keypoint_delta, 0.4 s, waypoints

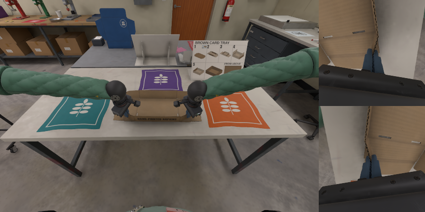R 164 537 456, 0 98 19, -39 -18 91, 2. L -186 536 460, 1 98 19, -41 18 -89, 2. Base. Head 0 45. Camera 587, 0 71 70, 100 0 0

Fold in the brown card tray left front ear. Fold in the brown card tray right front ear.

R492497512504499508499502495 L507498513497498506502501492 B500500500 E500499
